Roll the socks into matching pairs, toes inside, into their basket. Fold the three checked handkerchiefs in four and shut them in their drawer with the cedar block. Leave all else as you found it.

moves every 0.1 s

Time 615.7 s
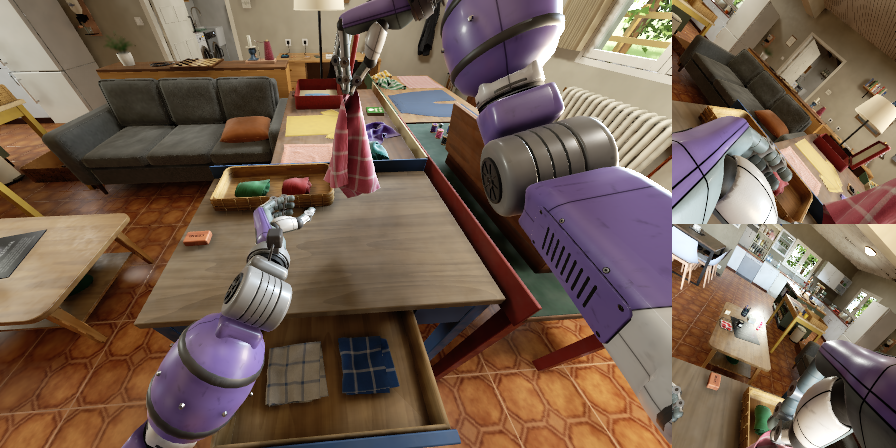C545 R506528365475597507407474526000t513540625i521546624m504550627r487547622e558536306 L481579339556521580582499443041t515481624i521425626m504425625r487424622e435607235 E495545

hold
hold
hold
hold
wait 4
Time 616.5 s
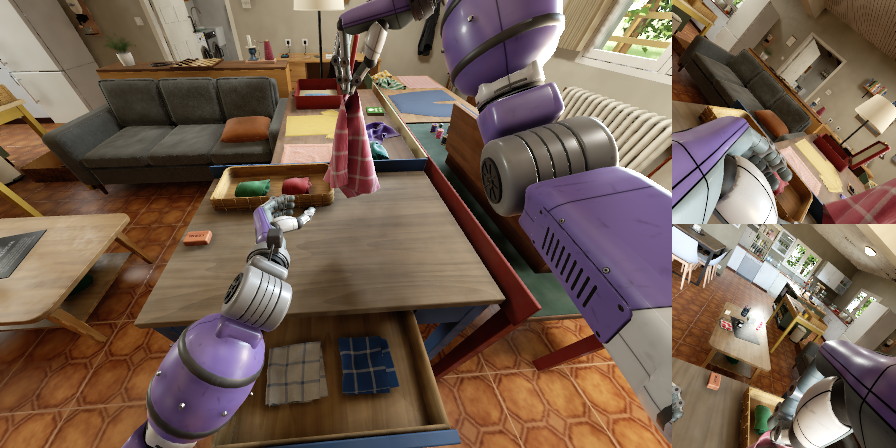C545 R506528365475597507407474526000t513540625i521546624m504550627r487547622e558536306 L481579339556521580582499443041t515481624i521425626m504425625r487424622e435607235 E495545

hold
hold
R499500501501500500500 L499501501t500499500i500501500r500501500
R494502508505501497500 L497505503500498500500t500494500i500506500m500505500r500505500
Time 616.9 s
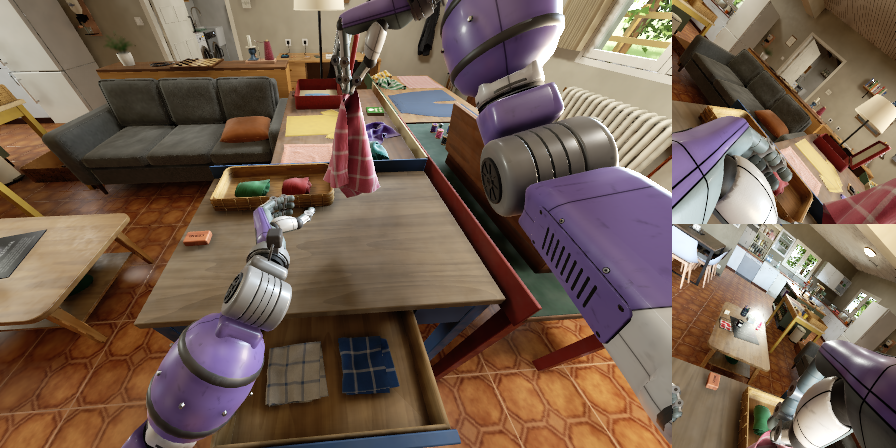C545 R505528365475597508407474526000t513540625i521546624m504550627r487547622e558536306 L481579340556521580582500443041t515481624i521425626m504425625r487425622e435607235 E495545

R488504515510503493500 L494510506500496500500e500500500
R485505519513504492500 L492512508499496501500r500505500e501500500
R485505518513504492500 L491512509499496501500i500502499m500501500e503500500
R486505518513504492500 L492512508499496500500t500493499i500505499m500502500e504501500
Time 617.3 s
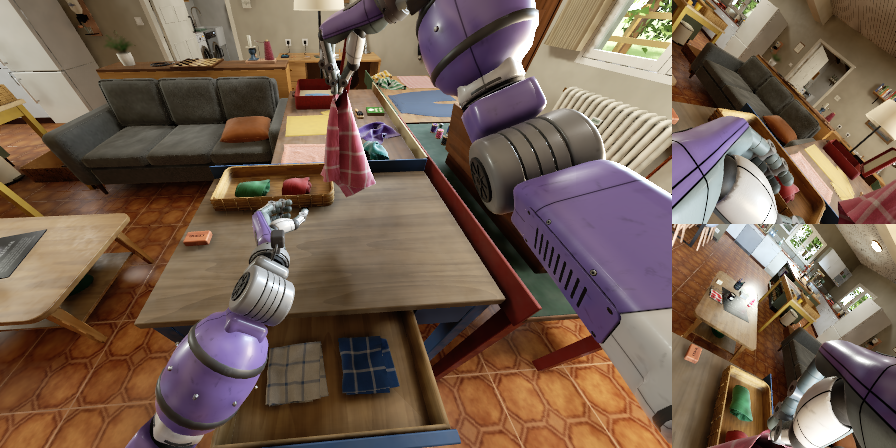C545 R500531374488596526406481527000t513540625i521546624m504550627r487547622e554535306 L477584343551522583585500448030t515476624i521431625m504430625r487430622e436607235 E495545

R486505518513504493500 L492512508499496500500t500499500i500502500m500501500e504501500
R485506519513504493500 L492512508499495500500t500493498i500504499m500502499e505501501
R485505519512505493500 L492511508500495501500t500503500i500498500m500500501
R486505519511506493500 L493511508500496501500
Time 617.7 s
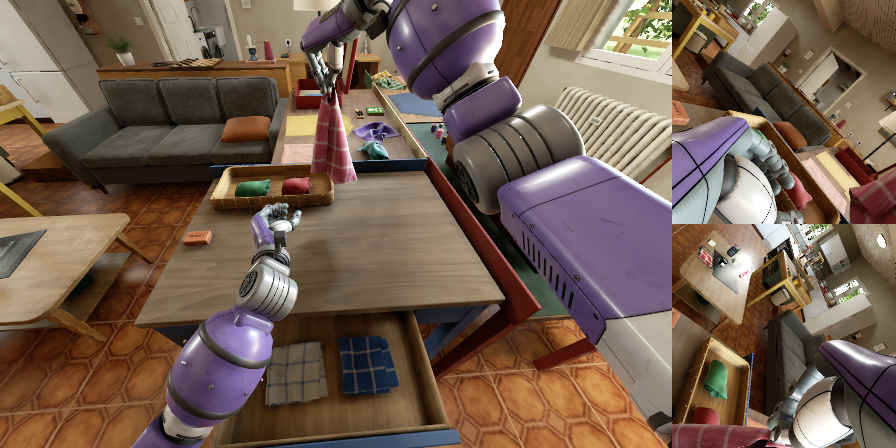C545 R494533383500590544406486530000t513540625i521546624m504550627r487547622e550534306 L473589347545523586589500454024t515472623i521434625m504431625r487431622e438607235 E495545

R487505520510506494500 L494510507499497500500m500500501
R488505520510507494500 L494509506499496500500t500502501
R488505521510507494500 L493510506499496500500
R487505521510507495500 L493510507499497500500e500499504
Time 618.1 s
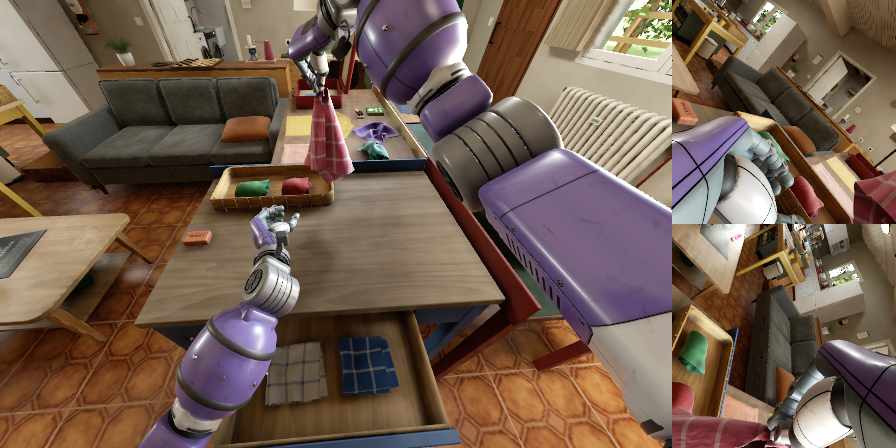C545 R490535391512583554408489537000t513540625i521546624m504550627r487547622e543533306 L471593349541524588591499458028t515475624i521432625m504431626r487431622e440607235 E495545

R487505521510507495500 L494510507499497500500e496498506
R487506521510508495500 L494510507499496501500e495498507
R487506521509507495500e478488496 L493509506500496501500e496498506
R487505521509507495500e474483494 L493509506500497500500e499499505
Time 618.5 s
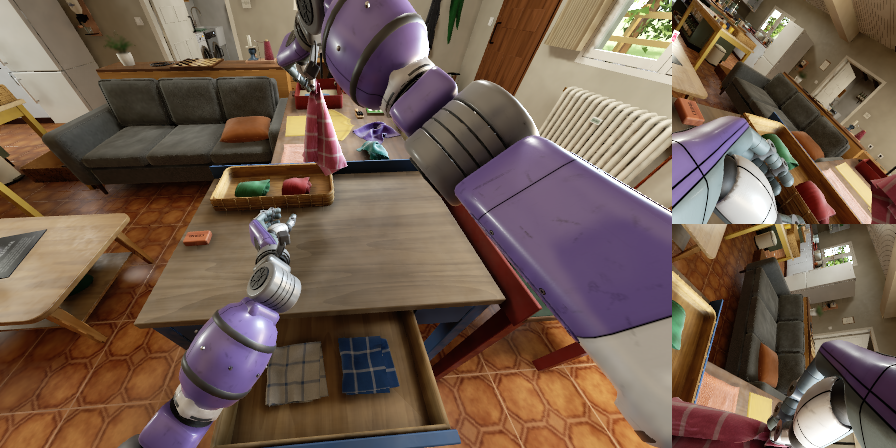C545 R484537402526572564412491546000t513540625i521546624m504550627r487547622e534529305 L467598353536525590593500463028t515475625i521432625m504431626r487431622e438607238 E495545

R488504520509507495500e471482492 L494509506499497500500e502499503
R493503512506504497500 L497506504
hold
hold
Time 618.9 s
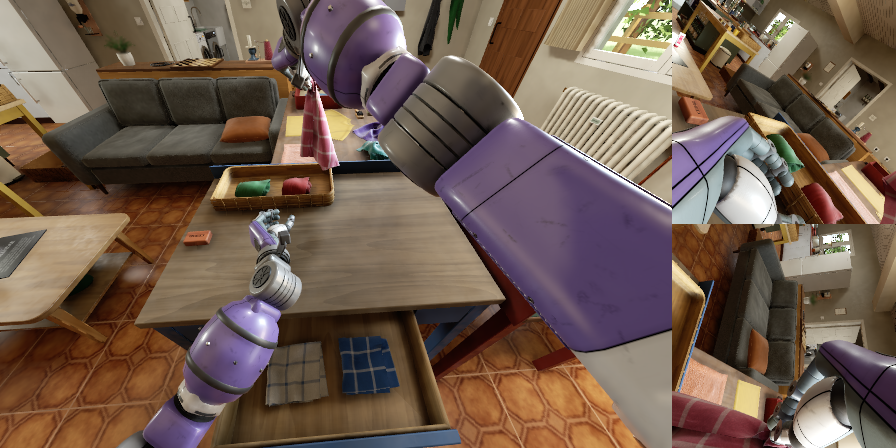C545 R482537406532567567414491550000t513540625i521546624m504550627r487547622e526524303 L466600354534526591594500465028t515475625i521432625m504431626r487431622e439606239 E495545

hold
hold
hold
hold
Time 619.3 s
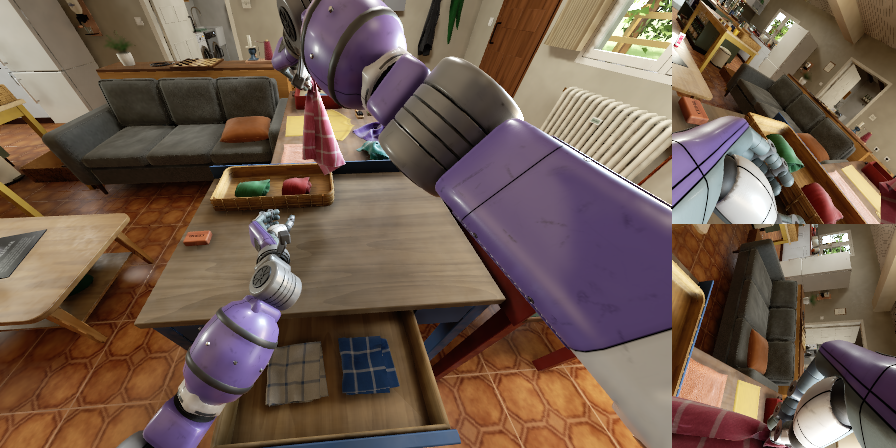C545 R482538406532567567414491550000t513540625i521546624m504550627r487547622e526524303 L466600354534526591594499465028t515475625i521432625m504431626r487431622e439606239 E495545

hold
hold
hold
hold
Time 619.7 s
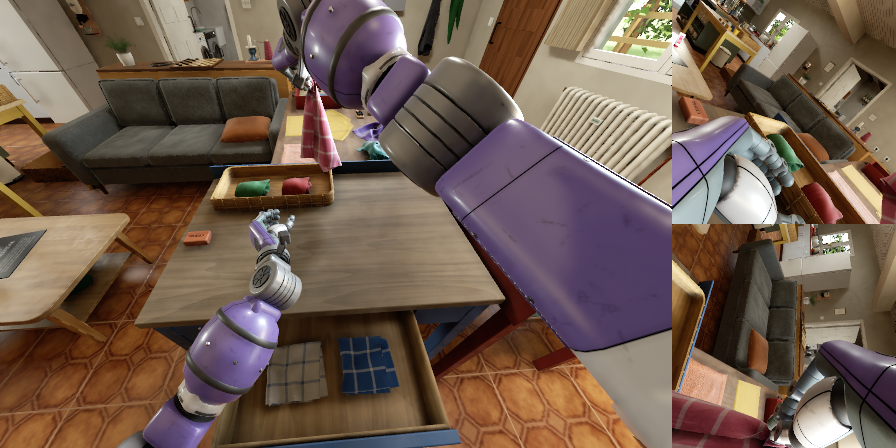C545 R482538406532567567414491550000t513540625i521546624m504550627r487547622e526524303 L466600354534526591594499465028t515475625i521432625m504431626r487431622e439606239 E495545

hold
hold
hold
hold
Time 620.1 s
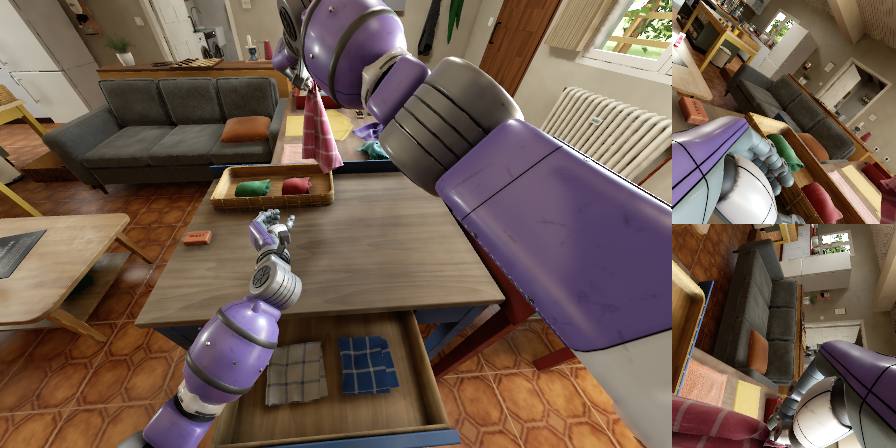C545 R482538406532567567414491550000t513540625i521546624m504550627r487547622e526524303 L466600354534526591594499465028t515475625i521432625m504431626r487431622e439606239 E495545

hold
hold
R498507500
R496515500
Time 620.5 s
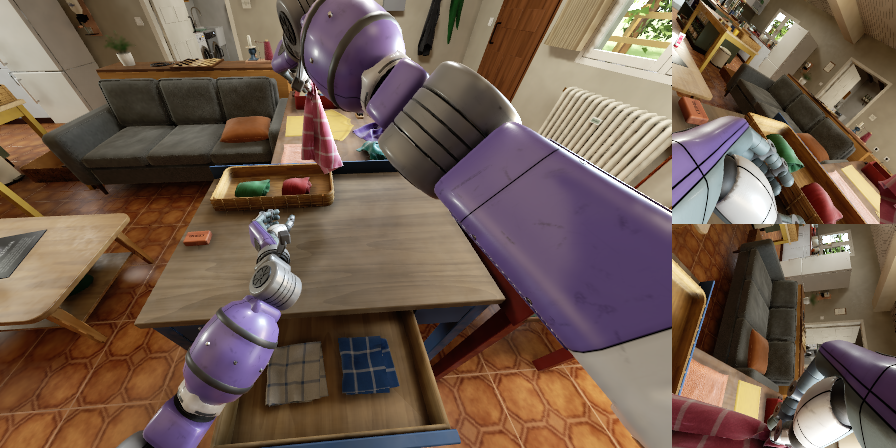C545 R481540406532567567414491550000t513540625i521546624m504550627r487547622e526525303 L466600354534526591594500465028t515475625i521432625m504431626r487431622e439606239 E495545

R496519500e504507502
R496518500e505505502
R497518500e504505502 L500500500
R497519500e502506501
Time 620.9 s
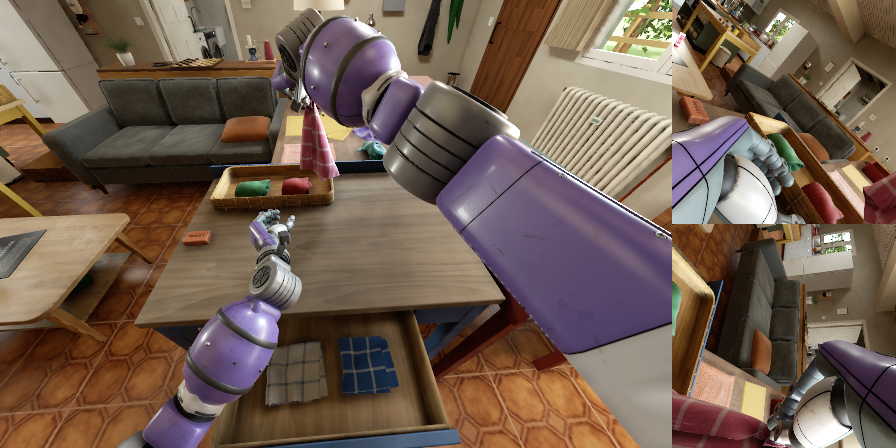C545 R480548406532567567414491550000t513540625i521546624m504550627r487547622e528528303 L466600354534526590594499465028t515475625i521432625m504431626r487431622e439606239 E495545

R496517500500500500500e501505500
R496518499e501505500
R496517499e501505500
R496517499e499504500
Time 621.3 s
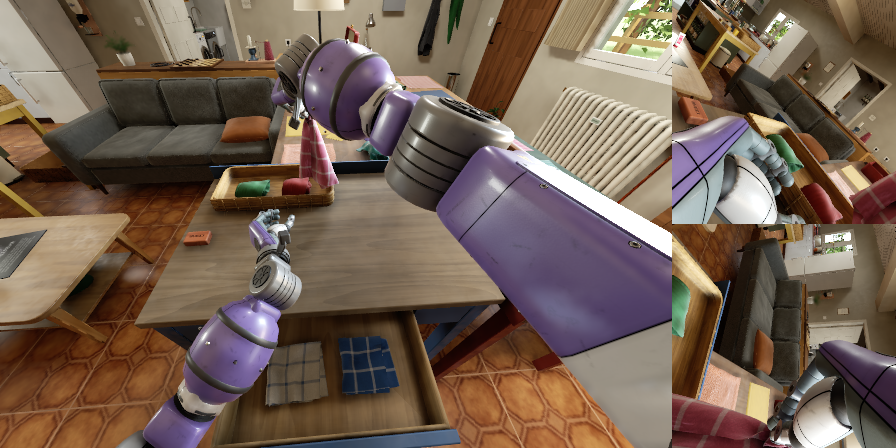C545 R478556406532567567414491550000t513540625i521546624m504550627r487547622e528530304 L466600354534526591594500465028t515475625i521432625m504431626r487431622e439606239 E495545

R496519500e498505500
R496517499e499504500
R496512492498501501500e507503502 L499501499500499500500
R496504485497503503500 L499502498
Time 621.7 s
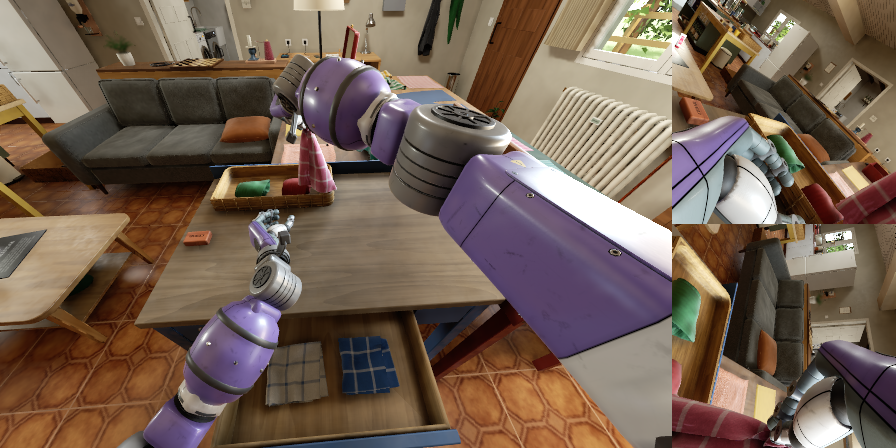C545 R476562403532568566415491551000t513540625i521546624m504550627r487547622e529532304 L466600354533526591594499466028t515475625i521432625m504431626r487431622e439606239 E495545

R497503482496504503500 L499505496500499500500
R496503482496504503500 L498504496
R496503482496503503500 L498504497500499500500
R496502482495503503500 L498504497500498500500
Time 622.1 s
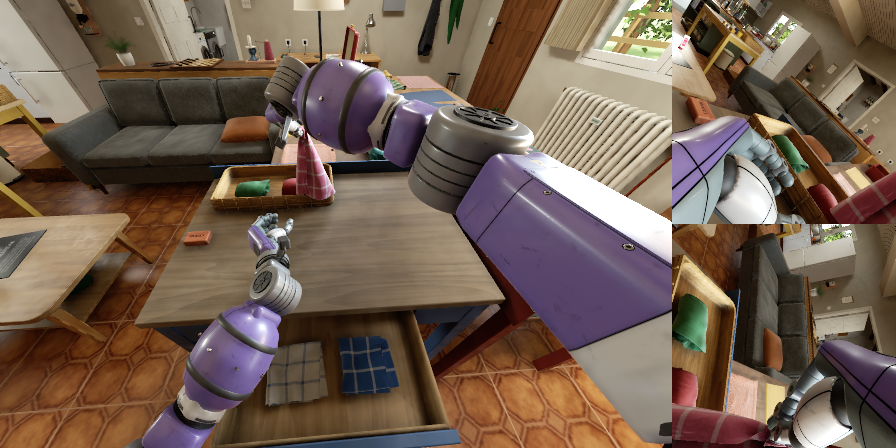C545 R474563395532573560418490556000t513540625i521546624m504550627r487547622e535532305 L465602352532526591595500467028t515475625i521432625m504431626r487431622e439607237 E495545

R496502482495503503500 L499504497
R496503482496503502500 L499503497500499500500
R496503482496504502500 L498504497500499500500
R495502482495504503500 L498504497500499500500
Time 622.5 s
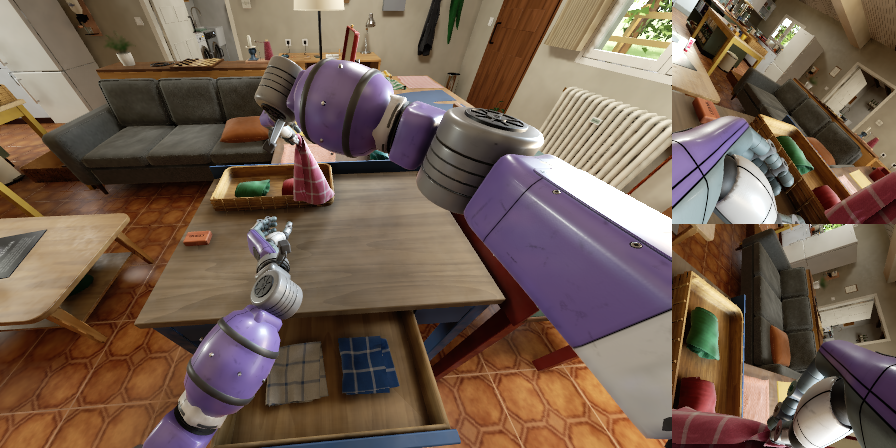C545 R472564387532578554421490561000t513540625i521546624m504550627r487547622e538533306 L464604351530526592595499469028t515475625i521432625m504431626r487431622e440607236 E495545

R496502482495503503500 L499504497500499500500
R497502484496503503500e504498501 L499503497500498500500
R498502491 L499502498
R499500496499501500500
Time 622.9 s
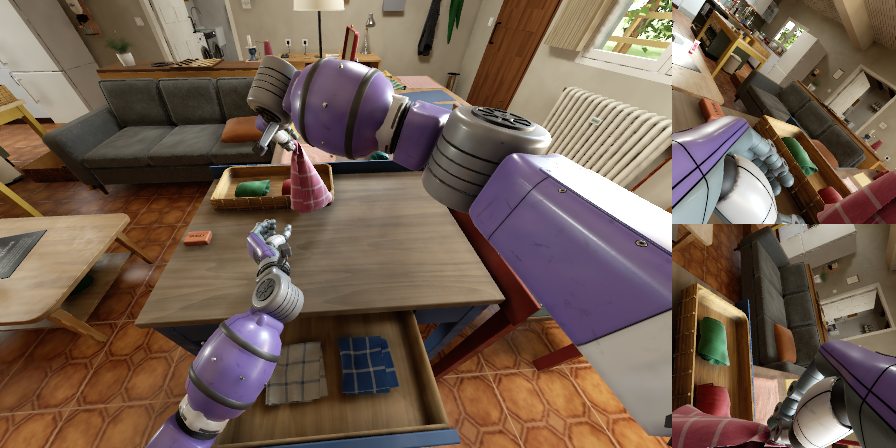C545 R471565382531581549424490564000t513540625i521546624m504550627r487547622e540533306 L464605350528526592596499471028t515475625i521432625m504431626r487431622e440608234 E495545

hold
hold
hold
hold
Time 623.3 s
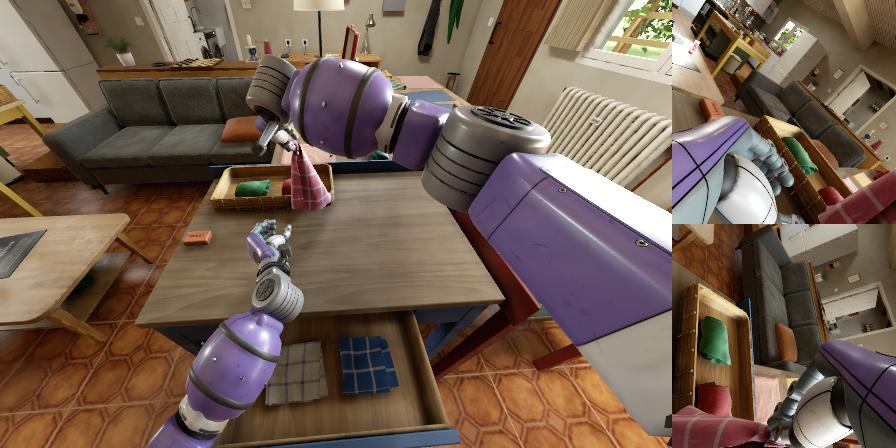C545 R471565382531582549424491564000t513540625i521546624m504550627r487547622e539533306 L464605350528526592596499471028t515475625i521432625m504431626r487431622e440608234 E495545

hold
hold
hold
hold
